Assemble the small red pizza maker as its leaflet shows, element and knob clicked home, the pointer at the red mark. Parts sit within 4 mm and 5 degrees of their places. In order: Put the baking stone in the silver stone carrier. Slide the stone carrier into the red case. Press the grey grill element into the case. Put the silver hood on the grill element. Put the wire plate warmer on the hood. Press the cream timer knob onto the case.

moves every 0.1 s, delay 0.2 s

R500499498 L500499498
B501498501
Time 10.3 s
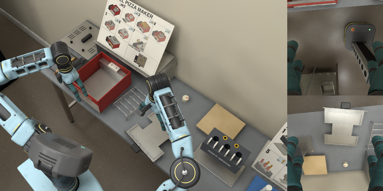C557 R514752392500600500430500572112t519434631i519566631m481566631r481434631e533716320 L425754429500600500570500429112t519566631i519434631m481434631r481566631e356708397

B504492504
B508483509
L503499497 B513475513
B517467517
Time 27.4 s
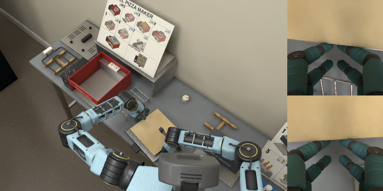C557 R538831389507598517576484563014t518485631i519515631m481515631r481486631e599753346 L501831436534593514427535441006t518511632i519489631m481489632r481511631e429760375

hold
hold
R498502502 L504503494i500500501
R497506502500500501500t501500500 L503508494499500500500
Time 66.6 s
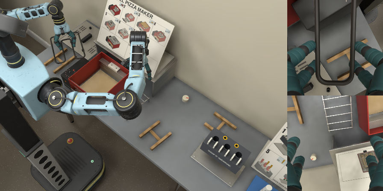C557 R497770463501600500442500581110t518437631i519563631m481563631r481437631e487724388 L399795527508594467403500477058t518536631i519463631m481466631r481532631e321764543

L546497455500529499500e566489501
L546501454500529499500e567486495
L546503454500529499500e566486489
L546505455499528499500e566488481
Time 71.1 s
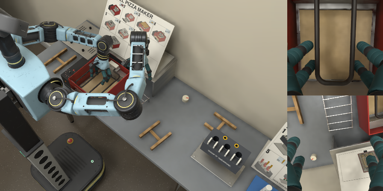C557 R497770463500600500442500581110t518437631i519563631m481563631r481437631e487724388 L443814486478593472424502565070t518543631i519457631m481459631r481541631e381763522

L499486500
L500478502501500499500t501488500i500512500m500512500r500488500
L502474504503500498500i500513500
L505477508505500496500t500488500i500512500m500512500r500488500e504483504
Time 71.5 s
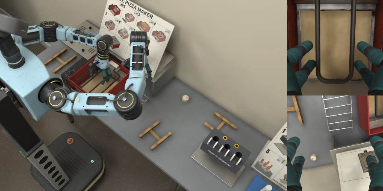C557 R497770463500600500442500581110t518437631i519563631m481563631r481437631e487724388 L443811486478593472424502565068t518542631i519458631m481458631r481542631e381761523

L508486511507500495500t500489500i500512500m500512500r500488500
L510494513507501494500t500495499i500507499m500508499r500493499
L511497514508501494500t500483495i500526492m500526492r500474492
L511498514508500494500t500496499i500506499m500507498r500494499
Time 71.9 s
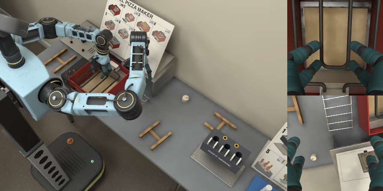C557 R497770463500600500442500581110t518437631i519563631m481563631r481437631e487724388 L445804489483596478424501565038t519526631i519472631m481472631r481528631e382756524

L511499514508500493500t500484495i500523492m500524491r500477492
L511499514508500493500t500506503i500491504m500491504r500509504
L511499514508500493500i500491503r500509503
L511499514508500493500m500485505
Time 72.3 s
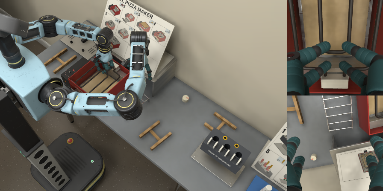C557 R497770463500600500442500581110t518437631i519563631m481563631r481437631e487724388 L450804494489598486425501566015t519517628i519486628m481487628r481514628e382754524

L511499514509500493500
L510500514508500494500
L510502513508500494500
L507505510506500495500
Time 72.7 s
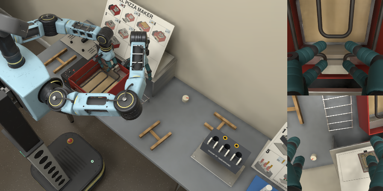C557 R497770463500600500442500581110t518437631i519563631m481563631r481437631e487724388 L455804500498600498425500566029t519523631i519478631m481478631r481522631e383752524

L503509505
L500512502
L499513501
L498513501
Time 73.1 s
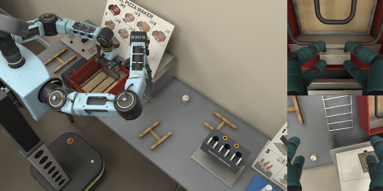C557 R497770463500600500442500581110t518437631i519563631m481563631r481437631e487724388 L458806503503600504425500566030t519523631i519477631m481477631r481522631e383753524

L498516501
L499516501r500501501
L499516501r500501502
L498512501m500499502
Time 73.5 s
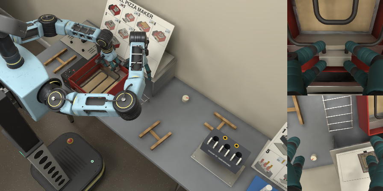C557 R497770463501600500442500581110t518437631i519563631m481563631r481437631e487724388 L458807503505600505425500566030t519523631i519477631m481477630r481523630e383753524

L498506501
L498498501m500499503r500501503
L498488501
L498482501
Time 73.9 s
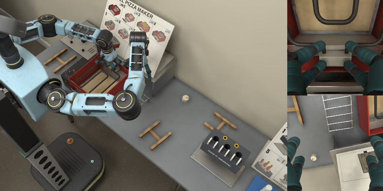C557 R497771463500600500442500581110t518437631i519563631m481563631r481437631e487724388 L458807503504600505425500566030t519523631i519477631m481477630r481523630e383753524

L498480500
L497485499m500500499r500499499
hold
hold
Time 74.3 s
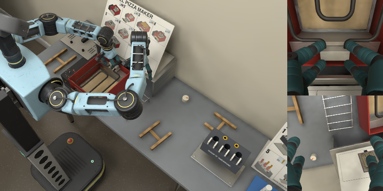C557 R498771463500600500442500581110t518437631i519563631m481563631r481437631e487724388 L458802504503600504425500566030t519523631i519477631m481476632r481524632e383751525

hold
hold
hold
L494493501e497494504
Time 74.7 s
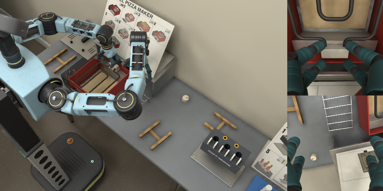C557 R497770463500600500442500581110t518437631i519563631m481563631r481437631e487724388 L458801504503600504425500566030t519523631i519477631m481477631r481523631e383751525

L488487504t500502500i500497500m500498500r500503500
L474485512
L459487520t500502500
L449489529499500501500
